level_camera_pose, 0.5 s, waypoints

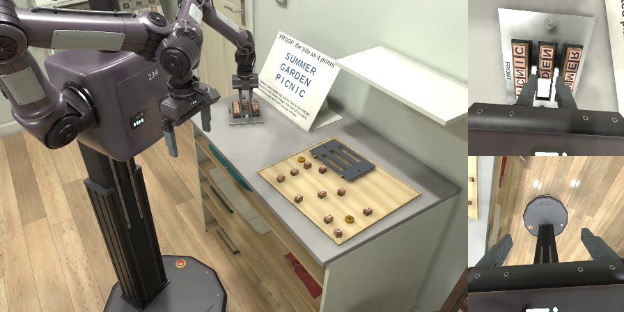R -129 578 812, 0 100 0, -59 0 -81, 110. L 11 946 1599, 0 100 0, 100 0 5, 30. Base. Camera 1004, -3 62 79, 100 4 0
R468644453500600500441500419110 L503736650500600500600500505030 B500500500

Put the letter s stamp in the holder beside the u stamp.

L526730608500600500596500527030
